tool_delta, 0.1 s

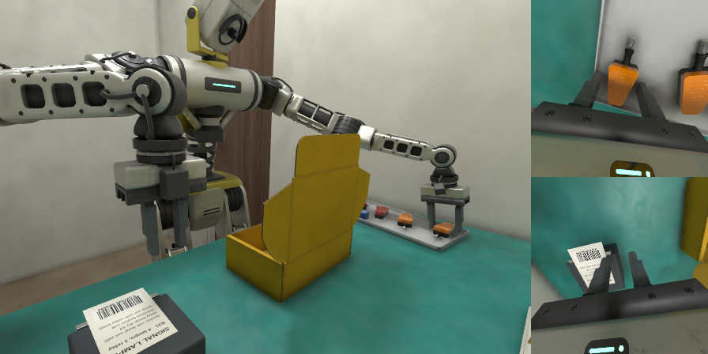R -139 184 372, 0 100 1, 72 -1 69, 30. L 541 300 760, 16 99 -6, -60 14 79, 58. Base. Camera 1129, 1 22 98, 100 -3 0

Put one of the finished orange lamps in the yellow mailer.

R500500500 L499500500500500500464 B500500500
